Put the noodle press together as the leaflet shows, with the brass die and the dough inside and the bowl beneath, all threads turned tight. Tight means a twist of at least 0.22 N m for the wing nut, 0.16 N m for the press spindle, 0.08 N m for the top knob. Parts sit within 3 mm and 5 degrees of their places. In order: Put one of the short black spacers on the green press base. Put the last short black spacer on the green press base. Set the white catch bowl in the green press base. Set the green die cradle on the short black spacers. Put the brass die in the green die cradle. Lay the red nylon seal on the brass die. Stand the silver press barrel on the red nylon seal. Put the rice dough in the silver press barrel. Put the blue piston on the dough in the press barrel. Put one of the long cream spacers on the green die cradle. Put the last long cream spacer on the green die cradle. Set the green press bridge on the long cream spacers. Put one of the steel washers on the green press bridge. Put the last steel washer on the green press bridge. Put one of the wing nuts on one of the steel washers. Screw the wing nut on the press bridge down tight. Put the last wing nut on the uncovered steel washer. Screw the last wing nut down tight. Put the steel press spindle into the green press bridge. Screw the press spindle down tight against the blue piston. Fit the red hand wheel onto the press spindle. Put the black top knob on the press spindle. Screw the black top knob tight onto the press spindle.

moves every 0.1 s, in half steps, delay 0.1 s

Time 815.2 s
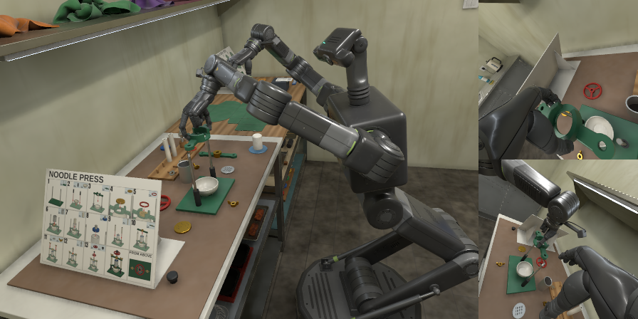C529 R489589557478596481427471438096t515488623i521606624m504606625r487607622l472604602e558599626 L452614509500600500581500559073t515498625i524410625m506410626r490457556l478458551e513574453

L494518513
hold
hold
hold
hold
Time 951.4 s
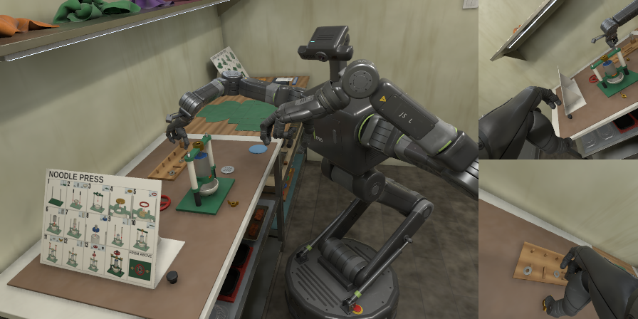C529 R420650559500600501421500561034t516510618i516575607m506543574r490540566l479539559e480603612 L519590423471596507593530477066t515494624i524413625m507412625r490459566l479461560e612599392

R485574571500520500500t499499501
R481572569500516502500t500503500i501495499m500500498r500500499l500500499
R481570565500510502500t500502498i500501500m500501500r499500500l500499500e515518522
R483564551t501501496i500501500
R488552532t500501498m500500501r500500501l500500501
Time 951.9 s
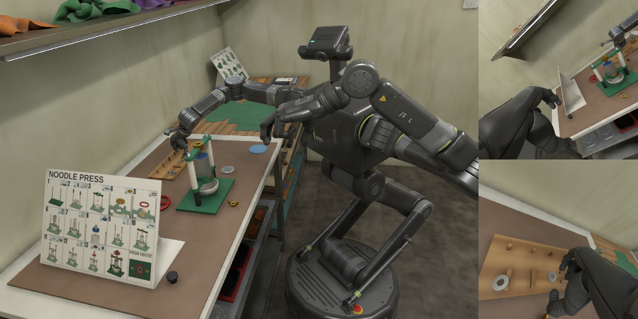C529 R415670577500600500431500572023t516519608i517570607m506543573r490540565l479539559e484611619 L518589423471596507593530477066t515494624i524413625m507412625r490459566l479461560e612599392

R496532515500500500500t500501500i500499500
Rt500506499i500495499m500499498r500500498l501501498
R502496500t500501500i500501500m499500500r500499500l501500500
Rt501501500m500500501r500500501
Rm500500501r500500501l500500501
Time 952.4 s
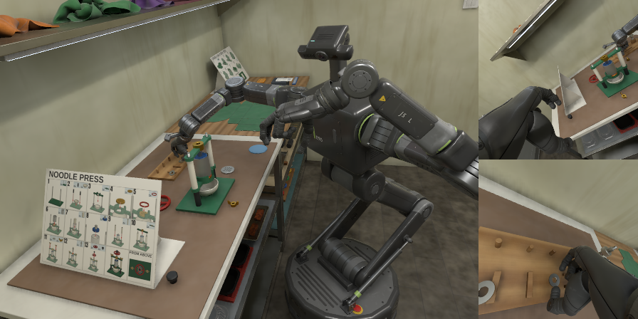C529 R413678581500600500431500573019t516522606i517569607m506543573r490540565l479539559e484613619 L518590423471596507593530477066t515494624i524413625m507412625r490459566l479461560e612598392

hold
hold
R502496498
hold
hold
R502498500
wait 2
R502500500
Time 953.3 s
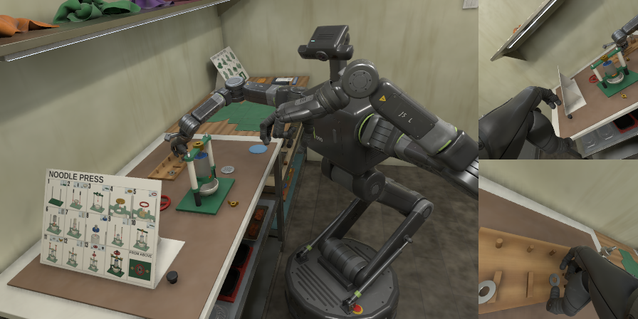C529 R413678581500600500431500573021t517522606i517572607m506543574r490540566l479539560e484613619 L518590423471596507593530477066t515494624i524413625m507412625r490459566l479461560e612598392

R502504500
R502508502
R502510502
R502510502
R502508500
